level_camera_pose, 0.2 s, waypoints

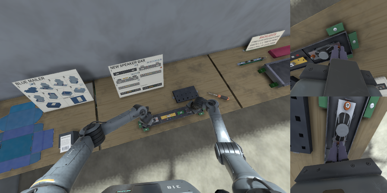R 384 908 236, 0 100 0, 60 0 -80, 7. L 7 909 132, 0 100 0, -96 0 28, 8. Base. Head -4 68. Camera 946, 0 93 38, 100 0 0
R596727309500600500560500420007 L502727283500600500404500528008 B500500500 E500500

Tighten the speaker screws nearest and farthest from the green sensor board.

R596727309500600500515500401000 L502727283500600501423500563000
